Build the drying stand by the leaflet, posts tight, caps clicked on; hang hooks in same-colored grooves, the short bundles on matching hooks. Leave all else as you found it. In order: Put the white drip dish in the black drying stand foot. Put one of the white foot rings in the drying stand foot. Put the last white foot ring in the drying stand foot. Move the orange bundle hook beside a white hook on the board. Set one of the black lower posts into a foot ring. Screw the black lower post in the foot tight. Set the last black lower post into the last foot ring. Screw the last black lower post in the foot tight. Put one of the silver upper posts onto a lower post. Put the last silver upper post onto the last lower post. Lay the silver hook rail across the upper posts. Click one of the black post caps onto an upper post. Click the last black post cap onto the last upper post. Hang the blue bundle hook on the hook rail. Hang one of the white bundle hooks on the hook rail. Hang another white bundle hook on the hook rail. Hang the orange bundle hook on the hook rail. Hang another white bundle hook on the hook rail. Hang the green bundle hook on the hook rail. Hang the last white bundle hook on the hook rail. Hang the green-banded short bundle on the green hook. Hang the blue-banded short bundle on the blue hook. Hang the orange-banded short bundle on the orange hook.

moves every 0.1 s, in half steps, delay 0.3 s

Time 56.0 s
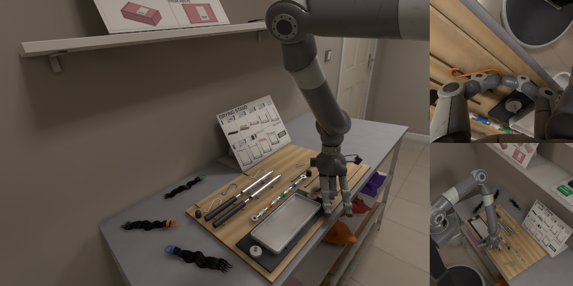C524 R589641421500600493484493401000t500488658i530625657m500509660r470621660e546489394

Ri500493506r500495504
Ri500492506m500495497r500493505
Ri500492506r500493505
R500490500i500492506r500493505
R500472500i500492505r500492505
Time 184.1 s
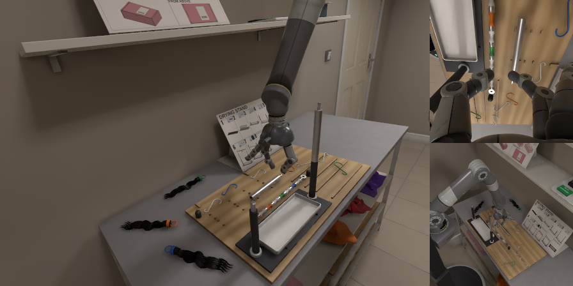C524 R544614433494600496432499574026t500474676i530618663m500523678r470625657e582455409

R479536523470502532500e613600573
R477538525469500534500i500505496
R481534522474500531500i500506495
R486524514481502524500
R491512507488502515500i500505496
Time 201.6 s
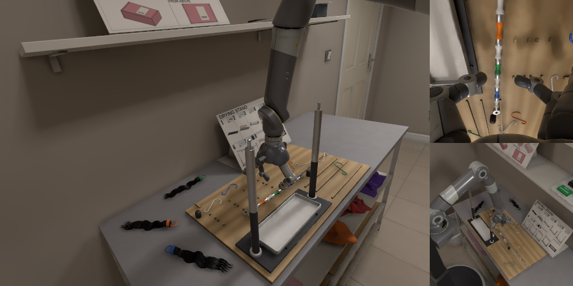C524 R542629428500600501441500580041t500466658i530625657m500530660r470624657e558466398

Rt500505502m500496500
Rt500506501
R500502500m500498500
R500518500t500504500
R500536500t500504500
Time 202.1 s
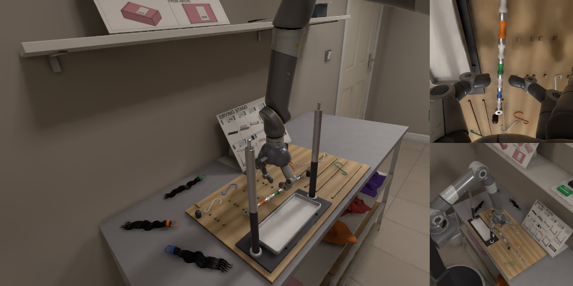C524 R542629428501600500440500580025t500472658i530625657m500521660r470624657e558466398

R502544500498498502500t500500499m500498499
R502540500t500502499i500496503m500495498r500497503
R502528500t500500499i500500501m500499500r500501500
R498518500t500502500m500502500
Rm500503501r500501499
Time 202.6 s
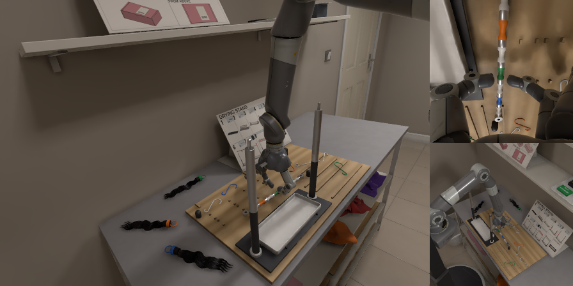C524 R543638428500600499440501580020t500475657i530624657m500518660r470624657e558474402

hold
Rr500501499
Rr500502498
R500500500t500504500m500497500r500502498
Rt500505500m500495500
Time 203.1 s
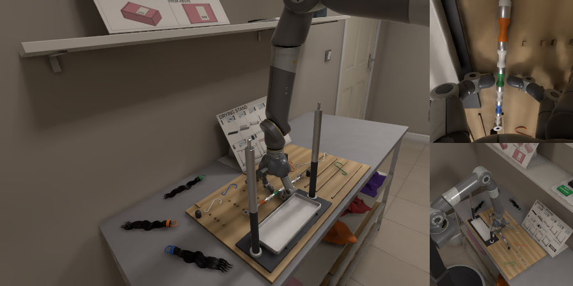C524 R542640428500600499440500580019t500477658i530624657m500520660r470623659e558476403

hold
Rt500504500m500495500
Rt500503500m500495500
Rt500503500m500495500
Rt500504500m500495500
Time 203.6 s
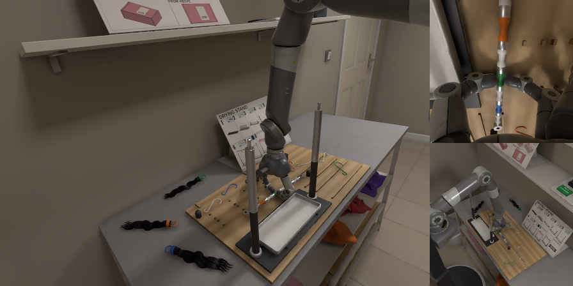C524 R542640428500600499440500580009t500482658i530624657m500514660r470622659e558476403

Rt500499500m500495500
Rt500501499m500498498r500502498
Rt500503497i500495505m500495496r500499501
Rt500506496i500493506m500493495r500495504
Ri500493506r500492507
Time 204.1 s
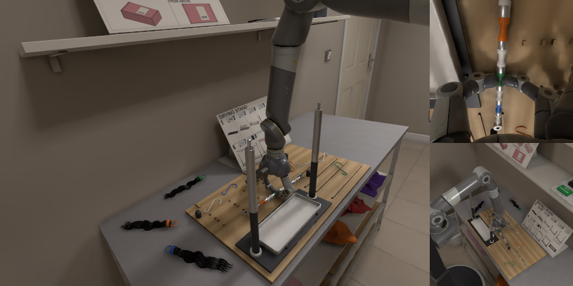C524 R542640428500600499440500580004t500483658i530624657m500510660r470622659e558476403

Rt500506497i500490508m500492496r500491507
Ri500493505m500491495
Rt500507496r500492506
R501500496i500495503r500492506
R501484496i500495503r500492506
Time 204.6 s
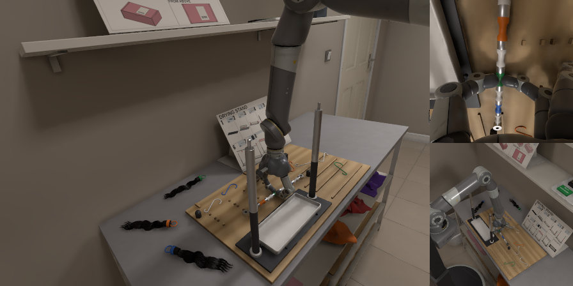C524 R542640428499600500440500580004t500483658i530612667m500510660r470616664e558476403

R501464496i500494504
R499452496i500493504
R499446494t500505497m500494497
R494434487t500504498m500495498
R491422479500498500500t500505497i500496502m500494497
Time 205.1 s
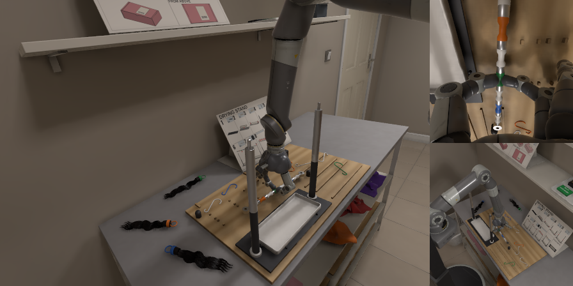C524 R542632427500600500440500580004t500483658i530604672m500511660r470608670e559470401

R490406468m500493496
R489392464500496498500t500506497i500497502m500491496
R487384462t500507496i500497501m500491495
R487382460498498500500
R489380460498498500500i500499500
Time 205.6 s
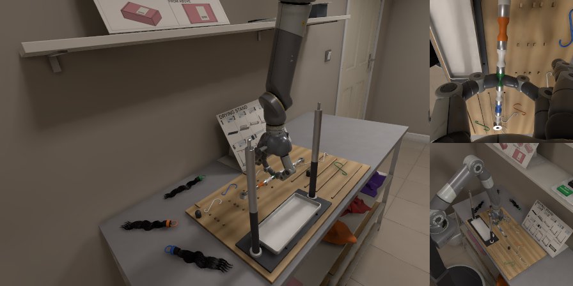C524 R540609421499600501438499579004t500484658i530600675m500511660r470608670e562449388

R491380462500496498500i500498501
R491380464
R491380464498498498500
R493380465498496498500
R496382465
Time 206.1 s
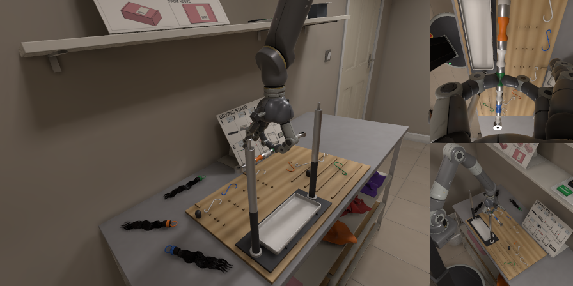C524 R537573409499600501436498577004t500484658i530596676m500511660r470608670e575426365

R508392455500498500500
R520406442500496500500
R530430441
R531456450498498498500
R518488468498498498500
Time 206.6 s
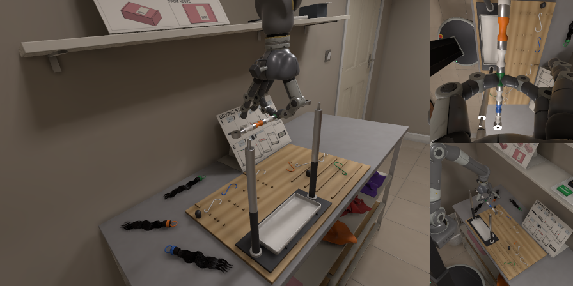C524 R538546398498600501434497575004t500484658i530595676m500511660r470608670e598413349

R506514487
R500516498
R500506502
hold
hold
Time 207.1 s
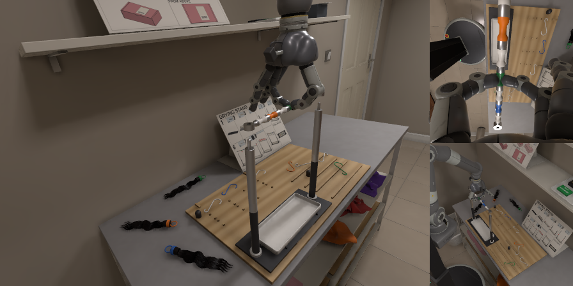C524 R543543390499600501433498574004t500484658i530595676m500511660r470608670e606411345

hold
R498502500
R500506500
R500506498
R500506498502500498500
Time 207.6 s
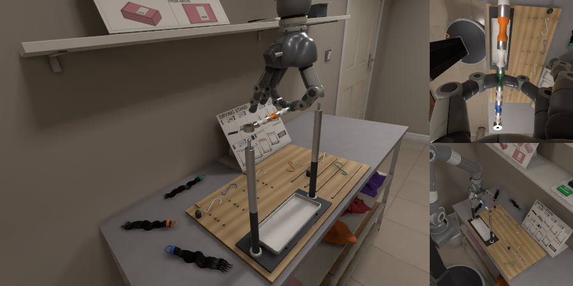C524 R543543390499600501433498574004t500484658i530595676m500511660r470608670e606411346

R500508498
R500508498
R500508500
R500508500
R500510500
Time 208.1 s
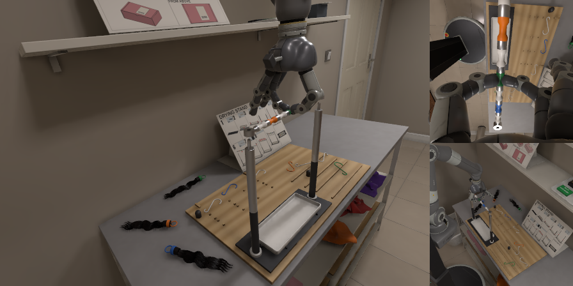C524 R543546390499600502433498574004t500484658i530595676m500511660r470608670e604411346

R500510500
R500510500
R500510500
R500510500
R500510500
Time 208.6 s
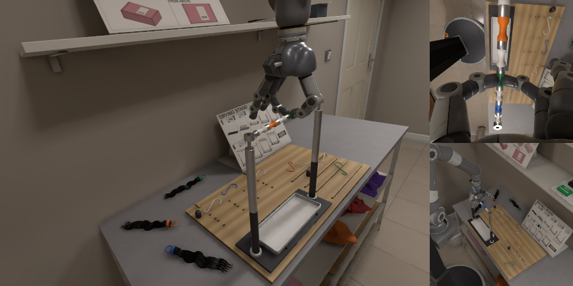C524 R543549390499600502433498574004t500484658i530595676m500511660r470608670e602412347

R502510500
R502508500
R500508500
R500510500
R500510500
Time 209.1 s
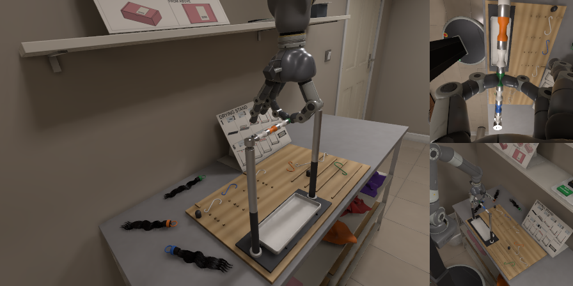C524 R543551390499600502433498574004t500484658i530595676m500511660r470608670e600412347

R500510500
hold
R500500500
R500498500
hold
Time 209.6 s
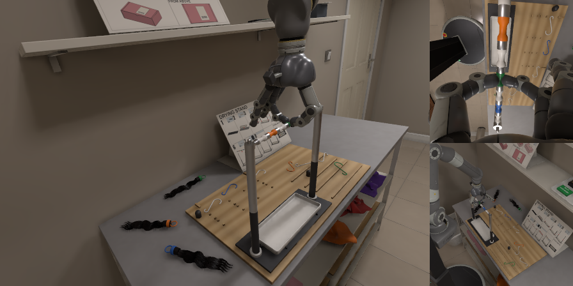C524 R543554390499600502433498574003t500484658i530595676m500510660r470608670e598413348

hold
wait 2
Rt500506496i500499500m500492496
R500500500t500503498m500496498
Rt500499500i500501500m500501500
Rt500498500i500501500m500502500
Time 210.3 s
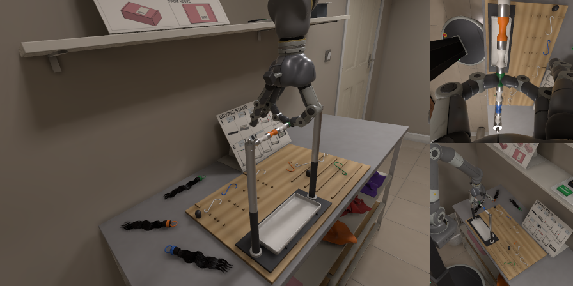C524 R543553390499600502433498574003t500484658i530595677m500510660r470608670e598413348

Rt500497500m500503500
Rt500495500m500504500
Rt500492500i500509495m500510500r500506496
Rt500494500i500516491r500511492
Ri500521487
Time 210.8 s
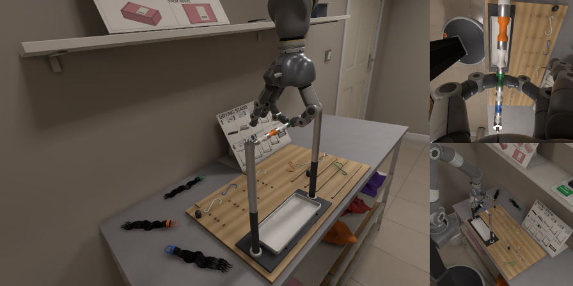C524 R543553390499600502433498574009t500481658i530596676m500513660r470608670e598413348

Rt500499500i500519487r500506495
Ri500513490r500505495
Ri500508493r500505496
Rr500509492
R500488500i500504496r500509492
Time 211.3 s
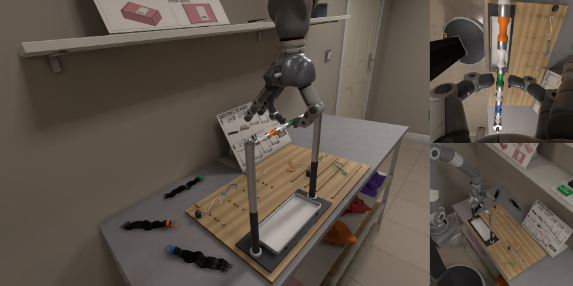C524 R543553390499600502433498574023t500476658i530621661m500522660r470616665e598413348

R500472500r500505496
R502462500i500503497r500505496
R502460498i500503497r500504496
R500472500r500502498
R498488502i500503497r500502498
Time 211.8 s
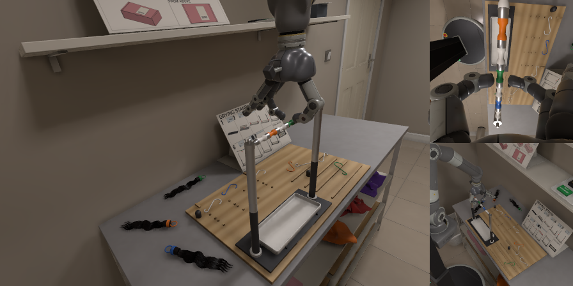C524 R543548390499600502433498574023t500476658i530621661m500522660r470623659e602411347

hold
R500500500i500503497
Rt500499500i500503497m500501500
R502498514500494500500t500494500i500503497m500507500
R499496536500484500500i500503497
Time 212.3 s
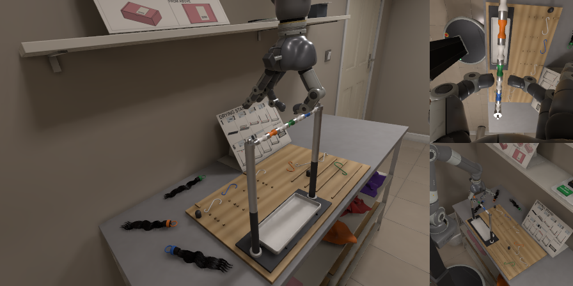C524 R543544390499600502433498574023t500476658i530618663m500522660r470623659e605411346

R500498563500474500500i500504496r500503497
R503500583500468500500
R508506596500464500500i500506495
R513516603500462498500
R519530601500466498500
